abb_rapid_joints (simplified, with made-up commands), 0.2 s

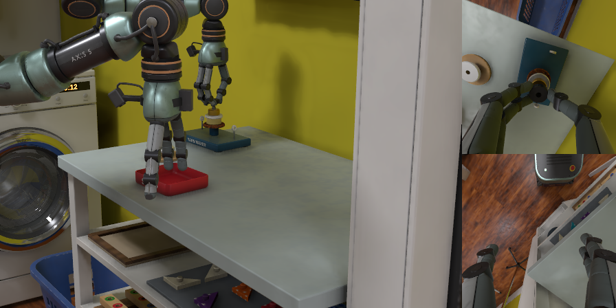R joints 22 -7 93 -7 -114 -90, 518 -194 159, 0 0 -100, 0 100 0, 126, tips 0 -75 146, 12 74 147, -12 74 147. L joints 12 51 68 50 -87 -137, 437 602 117, 0 0 -100, 50 87 0, 19, tips 0 20 145, 12 -17 146, -12 -16 146. Torso joints 826. Base. Camera 816 -1285 503, -17 95 -27, 98 17 0
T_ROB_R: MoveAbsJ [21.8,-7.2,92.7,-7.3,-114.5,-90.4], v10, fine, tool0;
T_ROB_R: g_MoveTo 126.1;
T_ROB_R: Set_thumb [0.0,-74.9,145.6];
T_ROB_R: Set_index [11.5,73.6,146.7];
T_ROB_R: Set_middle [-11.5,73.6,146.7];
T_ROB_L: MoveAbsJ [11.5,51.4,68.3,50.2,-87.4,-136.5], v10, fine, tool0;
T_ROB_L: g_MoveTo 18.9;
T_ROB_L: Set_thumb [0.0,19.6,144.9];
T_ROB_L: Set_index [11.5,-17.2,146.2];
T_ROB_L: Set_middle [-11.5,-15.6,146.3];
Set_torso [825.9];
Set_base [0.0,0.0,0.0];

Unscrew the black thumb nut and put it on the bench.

T_ROB_R: MoveAbsJ [21.8,-7.2,92.8,-7.3,-114.5,-90.4], v10, fine, tool0;
T_ROB_L: MoveAbsJ [11.4,51.5,68.5,50.3,-87.4,-109.9], v10, fine, tool0;
T_ROB_L: g_MoveTo 3.9;
T_ROB_L: Set_thumb [0.0,3.9,139.0];
T_ROB_L: Set_index [11.5,-5.5,142.4];
T_ROB_L: Set_middle [-11.5,-4.0,141.9];
Set_base [-0.1,0.0,0.0];
